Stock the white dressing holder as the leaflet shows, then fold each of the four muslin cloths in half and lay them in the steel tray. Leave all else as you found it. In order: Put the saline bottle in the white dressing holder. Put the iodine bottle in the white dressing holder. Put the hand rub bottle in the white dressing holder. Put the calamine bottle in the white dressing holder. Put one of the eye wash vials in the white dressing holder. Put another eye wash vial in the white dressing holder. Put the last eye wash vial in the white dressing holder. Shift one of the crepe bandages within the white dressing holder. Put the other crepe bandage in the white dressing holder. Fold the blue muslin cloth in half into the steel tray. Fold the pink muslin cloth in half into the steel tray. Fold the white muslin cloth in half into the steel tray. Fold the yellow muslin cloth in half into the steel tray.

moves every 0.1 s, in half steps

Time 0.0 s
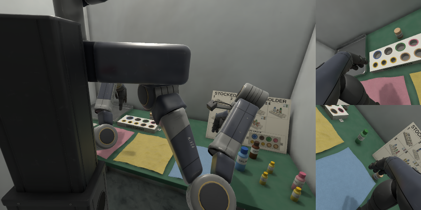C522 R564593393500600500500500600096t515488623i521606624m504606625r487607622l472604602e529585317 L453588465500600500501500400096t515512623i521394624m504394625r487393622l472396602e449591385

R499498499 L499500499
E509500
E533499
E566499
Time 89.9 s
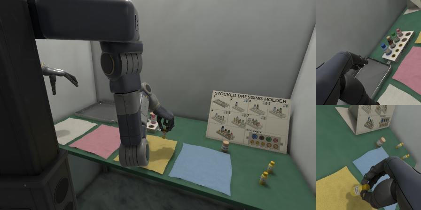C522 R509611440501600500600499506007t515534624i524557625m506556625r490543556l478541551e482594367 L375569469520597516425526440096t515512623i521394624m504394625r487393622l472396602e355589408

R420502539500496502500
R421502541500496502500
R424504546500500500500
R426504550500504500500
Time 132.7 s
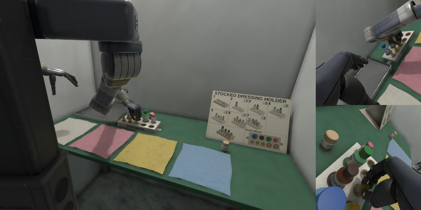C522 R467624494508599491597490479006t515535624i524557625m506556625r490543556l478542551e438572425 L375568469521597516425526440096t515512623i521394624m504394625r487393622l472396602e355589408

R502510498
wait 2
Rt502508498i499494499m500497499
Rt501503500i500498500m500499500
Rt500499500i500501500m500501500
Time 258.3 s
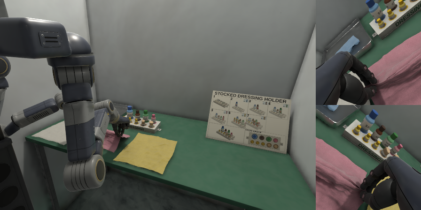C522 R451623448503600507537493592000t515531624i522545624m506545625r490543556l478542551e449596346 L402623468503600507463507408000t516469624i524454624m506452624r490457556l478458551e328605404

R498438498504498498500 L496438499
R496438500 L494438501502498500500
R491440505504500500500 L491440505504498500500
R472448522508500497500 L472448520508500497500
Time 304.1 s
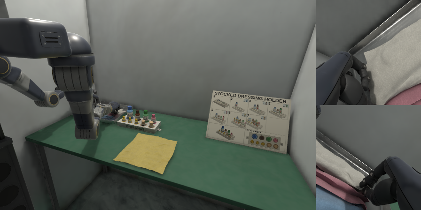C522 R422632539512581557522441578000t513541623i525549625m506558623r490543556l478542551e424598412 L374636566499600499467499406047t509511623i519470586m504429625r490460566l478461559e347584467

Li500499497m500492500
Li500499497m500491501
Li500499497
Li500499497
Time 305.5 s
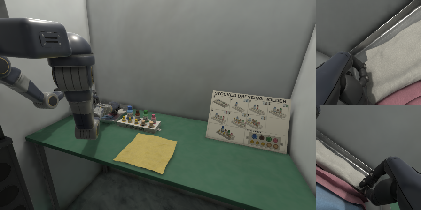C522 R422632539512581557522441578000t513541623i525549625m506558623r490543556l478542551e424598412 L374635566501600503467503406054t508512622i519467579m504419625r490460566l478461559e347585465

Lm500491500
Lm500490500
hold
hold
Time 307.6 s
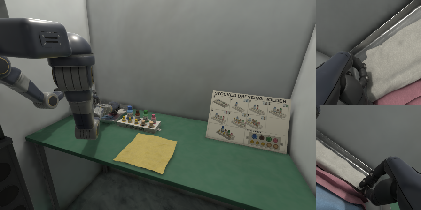C522 R422632539512581557522441578000t513541623i525549625m506558623r490543556l478542551e424598412 L374636566501600502467503406067t508512622i519467579m504393625r490460566l478461559e347585465

hold
L500504496500500500500
hold
L500504496
Lm500490498
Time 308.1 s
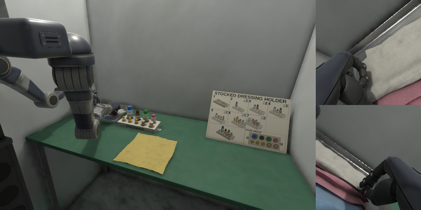C522 R422632539512581557522441578000t513541623i525549625m506558623r490543556l478542551e424598412 L374636566500600501467501406067t509512622i519467579m504393625r490460566l478461559e347585466

hold
Lm500491498
Lm500495499
hold
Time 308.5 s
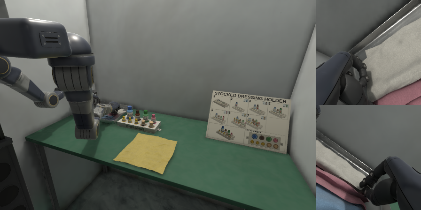C522 R422632539512581557522441578000t513541623i525549625m506558623r490543556l478542551e424598412 L374636566500600501467501406073t509512622i519467579m504381623r490460566l478461559e347585466

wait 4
Lm500499500
hold
hold
L500502496504500498500
L500500496506500497500
hold
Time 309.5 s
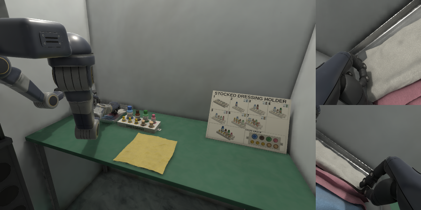C522 R422632539512581557522441578000t513541623i525549625m506558623r490543556l478542551e424598412 L374635566501600503467503406074t509512622i519467579m504380623r490460566l478461559e347585465

hold
Lm500507502
Lm500512504
Lm500512503
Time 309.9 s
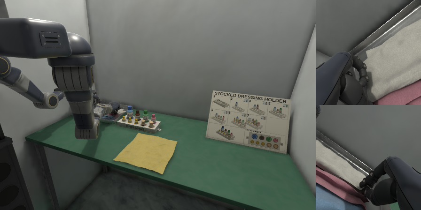C522 R422632539512581557522441578000t513541623i525549625m506558623r490543556l478542551e424598412 L374635566501600503467503406071t509512622i519467579m504386625r490460566l478461559e347586465

Lm500513503
Lm500511502
Lm500509501
hold
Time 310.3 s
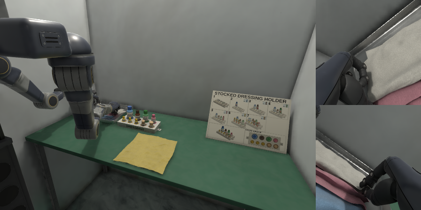C522 R422632539512581557522441578000t513541623i525549625m506558623r490543556l478542551e424598412 L374635566501600503467503406063t509512622i519467579m504401628r490460566l478461559e347586465

Lm500503499
Lm500503499
Lm500503499
Lm500503499
Lm500503499
Lm500503499
hold
L500504496500500500500
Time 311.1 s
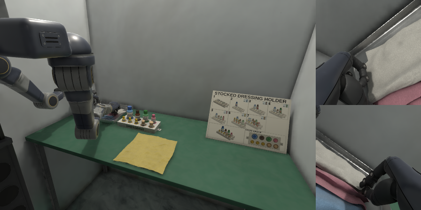C522 R422632539512581557522441578000t513541623i525549625m506558623r490543556l478542551e424598412 L374635566501600503467503406059t509512622i519467579m504408626r490460566l478461559e347586465

L502506498496500502500
L502508498492500503500
hold
hold
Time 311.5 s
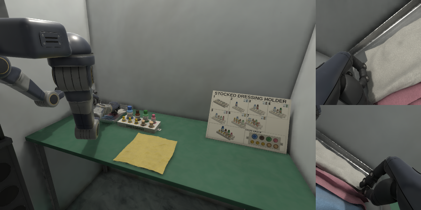C522 R422632539512581557522441578000t513541623i525549625m506558623r490543556l478542551e424598412 L374636567500600500467500406059t509512622i519467579m504409625r490460566l478461559e348584467

Lm500495500
Lm500488500
hold
L500506496m500491500
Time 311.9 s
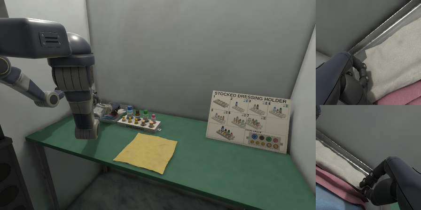C522 R422632539512581557522441578000t513541623i525549625m506558623r490543556l478542551e424598412 L374636566500600500467500406064t508512622i519467579m504399625r490460566l478461559e348584467

Lm500494500
Lm500495500
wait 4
L500506496498500500500
hold
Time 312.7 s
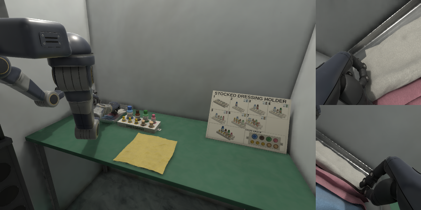C522 R422632539512581557522441578000t513541623i525549625m506558623r490543556l478542551e424598412 L374636566500600499467499406066t509512622i519467579m504395625r490460566l478461559e348584467

hold
Lm500492499
hold
Lm500493499
L500504496498500500500m500495500
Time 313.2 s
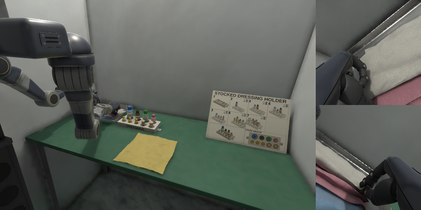C522 R422632539512581557522441578000t513541623i525549625m506558623r490543556l478542551e424598412 L374636566499600499467498406070t508512622i519467579m504387624r490460566l478461559e348583467

Lm500496500
hold
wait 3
L500504498498500500500
L500504498496500502500
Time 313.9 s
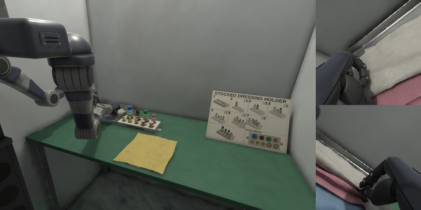C522 R422632539512581557522441578000t513541623i525549625m506558623r490543556l478542551e424598412 L374636566499600498467497406072t508512622i519467579m504383624r490460566l478461559e348583468

hold
hold
Lm500491497
hold
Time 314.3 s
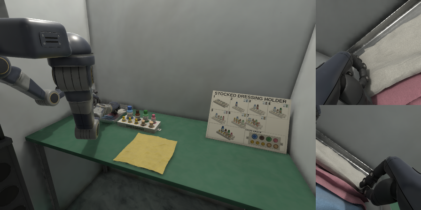C522 R422632539512581557522441578000t513541623i525549625m506558623r490543556l478542551e424598412 L374636566498600497467497406075t509512622i519467579m504377622r490460566l478461559e348582468

Lm500492497
hold
hold
Lm500499500
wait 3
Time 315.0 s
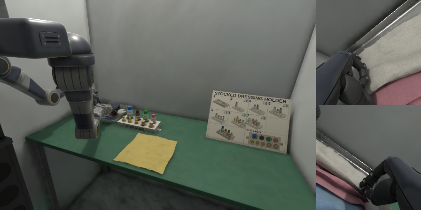C522 R422632539512581557522441578000t513541623i525549625m506558623r490543556l478542551e424598412 L374636566498600496467496406078t509512622i519467579m504372620r490460566l478461559e348582468

L500498498496500500500
L502496498492500503500
L504496498
L509498495
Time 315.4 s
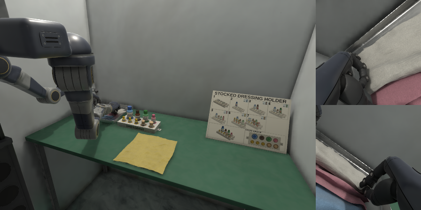C522 R422632539512581557522441578000t513541623i525549625m506558623r490543556l478542551e424598412 L375636566497600493467492406077t509512622i519467579m504371620r490460566l478461559e348580470

L511498495
L511498495
L511498495
L511498495
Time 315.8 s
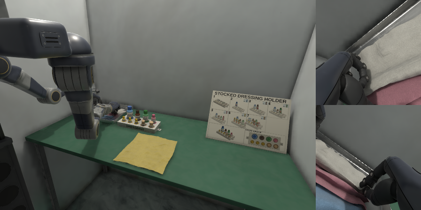C522 R422632539512581557522441578000t513541623i525549625m506558623r490543556l478542551e424598412 L377636566497600493467492406077t509512622i519467579m504371620r490460566l478461559e349580470

L511498495
L511498495
hold
hold
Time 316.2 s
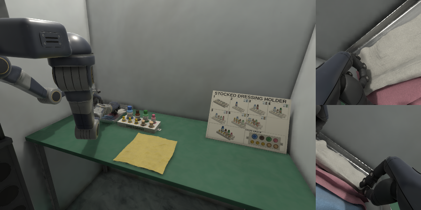C522 R422632539512581557522441578000t513541623i525549625m506558623r490543556l478542551e424598412 L379636565497600493467492406077t509512622i519467579m504371620r490460566l478461559e350580470

hold
Rt503507498i497494498m500500501l500500501 L500492498
R502496498t502499500i499504500m500504501r500499502l500500503 L500482498
Rt502489501i500514501m500508502r500498505l501498506 L500472496
R500494496t502485501i500517501m500509501r500498509l501498507 L499466492
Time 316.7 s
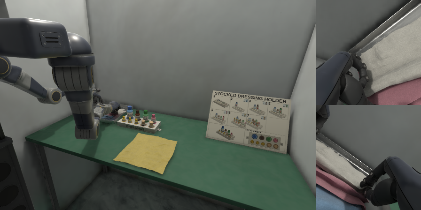C522 R422632539512581557522441578004t514538623i524553626m506562624r490541558l478541554e424598412 L379633565497600493467492406077t509512622i519467579m504372620r490460566l478461559e350580470

R500494496t502486501i499517499 L498462486506500497500
R500494496t501493500i499509499l501499503 L495456478513500494500
R501492496t500498500i499503499r500500502 L490452469515500494500
R499490494l500500501 L485450464517502494500
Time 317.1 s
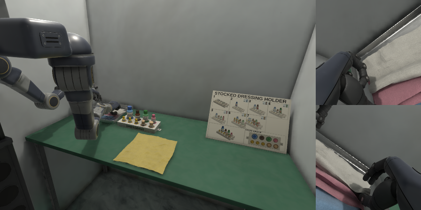C522 R422631539512581557522441578027t515526624i524568625m506567625r490540566l479539559e423598411 L378624562500600501467501406077t509512622i519467579m504372620r490460566l478461559e349587463

R499488494i500499500 L485452458519502494500
R499484492 L482458454519500494500
R499476488494502501500 L482466454517500494500
R498466484488504501500 L482470454517500494500
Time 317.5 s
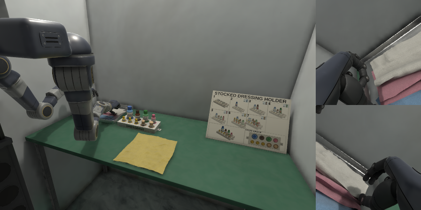C522 R422627537513582556522443579027t515526624i524567625m506568625r490540566l478539560e423599410 L374615553505599515467516407077t509512622i519467579m504372620r490460566l478461559e345596451

R498452480482506504500 L485474458515500494500
R495442474476508505500 L485480462511500495500
R492434467470508506500 L488486469510500497500
R492436465470508506500 L489490477508500497500
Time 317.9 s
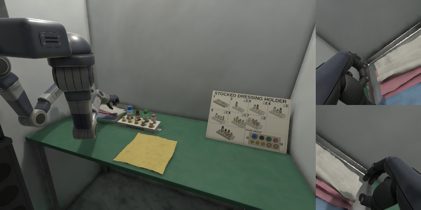C522 R421616532512591540529458586027t515526624i524567625m506568625r490540566l478539560e421598412 L371610545509596526468527409077t509512622i519467579m504372620r490460566l478461559e342601440

R495460474480506502500 L494494487
L499498494502500500500
hold
R502498500
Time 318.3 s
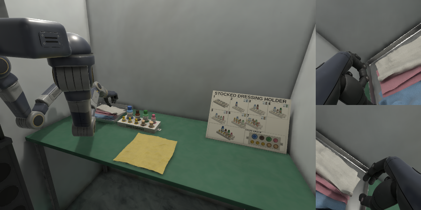C522 R420611528512594532531466589027t515526624i524567625m506568625r490540566l478539560e419596414 L370610544510596528468529410077t509512622i519467579m504372620r490460566l478461559e341602438

hold
hold
L500498498t505497502i501499505
Lt533479503i502484527m500495498r500501505l500500502
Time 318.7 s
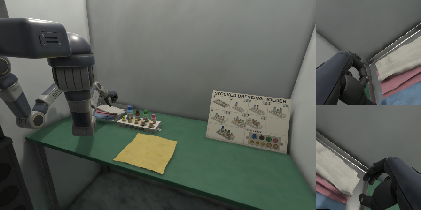C522 R420611528512594532531466589027t515526624i524567625m506568625r490540566l478539560e419596415 L370610544509596528468529410076t513510624i520467583m504371620r490460566l478461559e341602438

Lt559450493i505437541m500487492r498491535l500500514
Lt558425472i506402517m500484490r494448553l493477540
Lt524415455i505411489m500484488r492404529l483434535
Lt490433460i502456481m500490491r494413499l479421509
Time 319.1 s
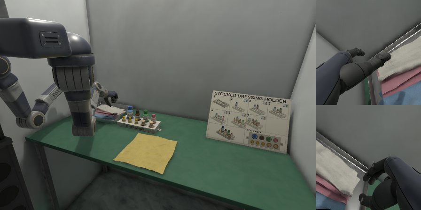C522 R420611528512594532531466589027t515526624i524567625m506568625r490540566l478539560e419596415 L370610544510596528468529410048t578422589i526365606m504352608r483388619l467418605e341602438

Lt478462477i500488490m500492492r499452482l486446489
Lt487488495i500500499m500497497r501487491l496485492
Lt494502505i501507506m500524517r501507505l500499499
Lt492510513i502514511m500581519r503554517l503523512
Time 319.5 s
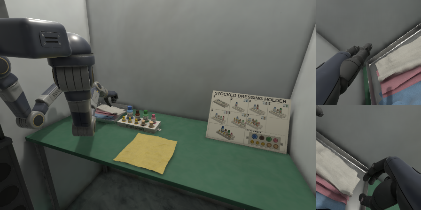C522 R420611528512594532531466589027t515526624i524567625m506568625r490540566l478539560e419596415 L370610544510596528468529410022t559402581i527366606m504364616r483369609l459386593e341602438

Lt484516515i502524516m501606479r506594490l513562504
Lt477517512i502519512m501578441r507584449l518574471
Lt481512505m501531449r503543443l512549452
Lt490504500i500506503r501507468l507514461
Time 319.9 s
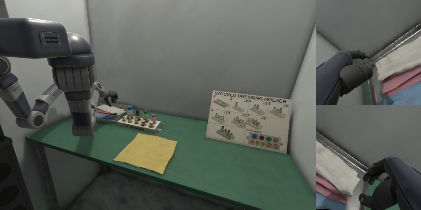C522 R420611528512594532531466589027t515526624i524567625m506568625r490540566l478539560e419596415 L370610544509596528468529410000t534419595i529387620m505461569r490464566l476463563e341602438

Lt497502499m500500493l503500487
Lt500502500m500499495r500499495l502499495
R497496476498500500500t500492500i500509500m500509500 L504498500r500499495
R490492439496500502500t500483500i500518500m500517500 L513496504498500500500t500502501r500499497l500500498
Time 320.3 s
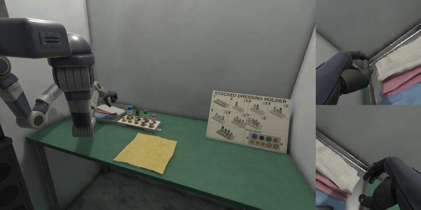C522 R419610525512594531532467589036t515522624i524572625m506573625r490540566l478539560e419597413 L370610544510596527468529410000t533421594i529390621m505460564r490463559l478462554e342602438

R483492413494500503500t500476500i500524500m500523500 L519494506496500502500
R484492405494500503500t500481500i500518500m500518500 L519494506494500503500r500500499
R484492405492500503500 L519496506494500501500
R484492405492500503500 L521498505496500500500
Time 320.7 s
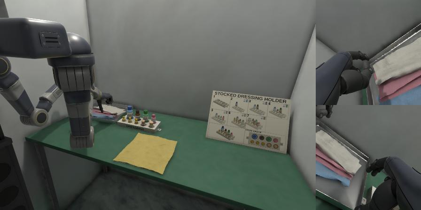C522 R415609505510596527532471590079t515500624i524594626m506594625r490540566l478539560e422602401 L375609546508597523468525409000t533422595i529390621m505460564r490463559l478463554e343600443

R486492407492500503500 L525498507496500502500
R492492406492500501500 L535500508494500503500
R515496413490500501500 L551504506494500503500
R547504428490500503500 L565510504494500503500
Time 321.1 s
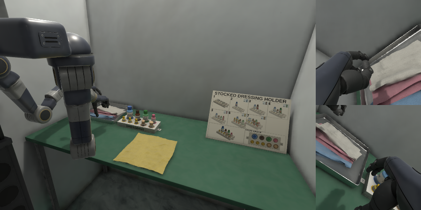C522 R416607486508597522532477592080t515499624i524594626m506594625r490540566l478539560e427605389 L384610547507598519467520408000t533422595i529390621m505460564r490463558l478463554e346598447

R571508439492500503500 L573512503494500503500
R580508444492500503500 L577512500492500503500
R580508448492500503500 L577514500492500503500
R578510448492500503500 L575514501494500501500
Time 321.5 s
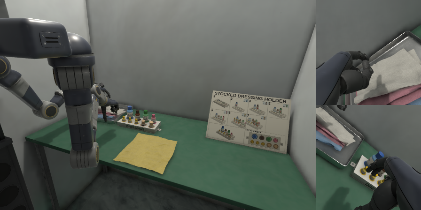C522 R434610474506598516533483593080t515499624i524594626m506594625r490540566l478539560e434606377 L400613548504599513467514407000t533422595i529390621m505460564r490463558l478463554e353594452

R578510448492500503500 L571516501494500501500
R578508448492500503500 L567522502494500503500
R578508448492502501500 L557528503494500503500
R578508448492502501500 L545536504
